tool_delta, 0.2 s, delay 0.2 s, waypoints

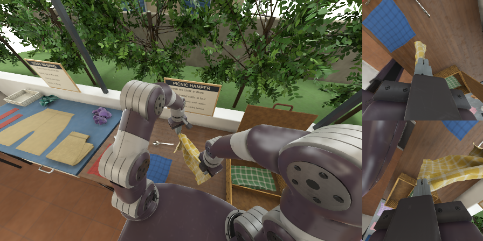R 120 587 206, -1 100 1, -50 -1 87, 3. L -19 589 440, 0 100 1, 86 0 50, 2. Base. Head 15 48. Camera 958, 0 74 67, 100 0 0

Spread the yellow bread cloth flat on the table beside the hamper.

R501500500501500499503 L499500500500500500498
